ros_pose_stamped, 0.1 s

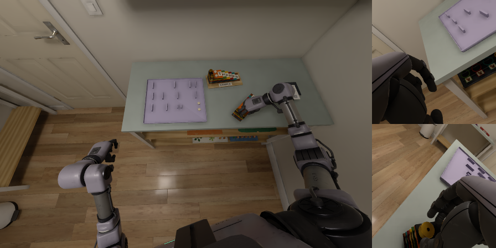R 428 -471 86, 1 0 -100, 20 98 0, 31, tips 15 23 124, 23 70 126, 5 70 125, -11 40 66, -27 38 60. L 410 299 147, 0 0 -100, -99 15 0, 15, tips 15 -25 109, 23 -67 109, 5 -43 74, -11 -40 66, -27 -38 59. Base. Head -17 69. Camera 214 -16 784, 35 -11 -93, -29 -96 0
right_pose: {position: {x: 0.4283, y: -0.4714, z: 0.0862}, orientation: {x: 0.101, y: 0.995, z: -0.001, w: 0.006}}
right_gripper: {position: 0.0314}
right_thumb: {thumb_x: 0.0146, thumb_y: 0.0234, thumb_z: 0.1241}
right_index: {index_x: 0.0226, index_y: 0.0702, index_z: 0.1256}
right_middle: {middle_x: 0.0050, middle_y: 0.0696, middle_z: 0.1255}
right_ring: {ring_x: -0.0113, ring_y: 0.0403, ring_z: 0.0659}
right_little: {little_x: -0.0271, little_y: 0.0377, little_z: 0.0596}
left_pose: {position: {x: 0.4102, y: 0.2989, z: 0.1468}, orientation: {x: -0.651, y: 0.759, z: 0.001, w: 0.000}}
left_gripper: {position: 0.0151}
left_thumb: {thumb_x: 0.0152, thumb_y: -0.0252, thumb_z: 0.1086}
left_index: {index_x: 0.0227, index_y: -0.0673, index_z: 0.1093}
left_middle: {middle_x: 0.0050, middle_y: -0.0433, middle_z: 0.0739}
left_ring: {ring_x: -0.0113, ring_y: -0.0401, ring_z: 0.0658}
left_little: {little_x: -0.0271, little_y: -0.0377, little_z: 0.0592}
base: {forward: 0.0000, left: 0.0000, turn_left: 0.000}
head: {pan: -0.299, tilt: 1.201}

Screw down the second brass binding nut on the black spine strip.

right_pose: {position: {x: 0.4270, y: -0.4708, z: 0.0796}, orientation: {x: 0.009, y: 1.000, z: 0.000, w: 0.001}}
right_thumb: {thumb_x: 0.0147, thumb_y: 0.0227, thumb_z: 0.1240}
right_index: {index_x: 0.0230, index_y: 0.0703, index_z: 0.1256}
right_ring: {ring_x: -0.0114, ring_y: 0.0404, ring_z: 0.0657}
right_little: {little_x: -0.0272, little_y: 0.0378, little_z: 0.0590}
left_pose: {position: {x: 0.4096, y: 0.2987, z: 0.1465}, orientation: {x: -0.651, y: 0.759, z: 0.001, w: -0.001}}
left_gripper: {position: 0.0152}
left_thumb: {thumb_x: 0.0151, thumb_y: -0.0253, thumb_z: 0.1086}
left_index: {index_x: 0.0233, index_y: -0.0673, index_z: 0.1093}
left_middle: {middle_x: 0.0050, middle_y: -0.0433, middle_z: 0.0741}
left_ring: {ring_x: -0.0114, ring_y: -0.0400, ring_z: 0.0656}
left_little: {little_x: -0.0273, little_y: -0.0374, little_z: 0.0591}
base: {forward: 0.0000, left: -0.0001, turn_left: 0.000}
head: {pan: -0.296, tilt: 1.201}
